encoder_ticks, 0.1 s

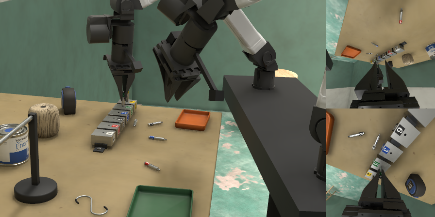R joints 18 42 71 67 100 92, 480 -149 62, 5 -17 -98, 96 27 0, 7. L joints 29 -3 121 26 74 -21, 358 98 142, 36 -52 -78, 82 57 0, 24. Camera 419 1121 461, -4 -95 -32, -100 2 4
2253,2530,2861,2805,3187,3098,7,2379,2010,3427,2345,2889,1810,24

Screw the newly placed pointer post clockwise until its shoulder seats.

2253,2530,2862,2825,3185,3222,22,2379,2010,3426,2345,2889,1810,24
